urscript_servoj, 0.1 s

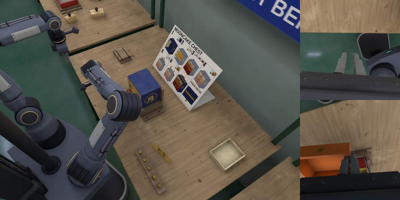R joints -11 36 46 105 -55 76 -73, 394 -5 153, 24 -14 -96, 48 88 0, 2. L joints -16 -1 -9 99 -20 85 -15, 363 270 260, 0 0 -100, -42 -91 -1, 16. Torso joints 493. Base. Camera 27 -556 1023, 44 36 -82, 64 -77 0
servoj([-0.1849, 0.6277, 0.7970, 1.8259, -0.9594, 1.3342, -1.2806]) # right
rq_move(250) # right
servoj([-0.2846, -0.0196, -0.1590, 1.7271, -0.3573, 1.4823, -0.2648]) # left
rq_move(218) # left
set_torso([0.493])
set_base([0.000, 0.000, 0.0000])

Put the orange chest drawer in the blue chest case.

servoj([-0.2251, 0.7241, 0.7866, 1.7453, -1.0185, 1.3230, -1.3823]) # right
rq_move(254) # right
servoj([-0.2841, -0.0194, -0.1595, 1.7268, -0.3563, 1.4825, -0.2657]) # left
set_base([0.000, 0.000, 0.0001])
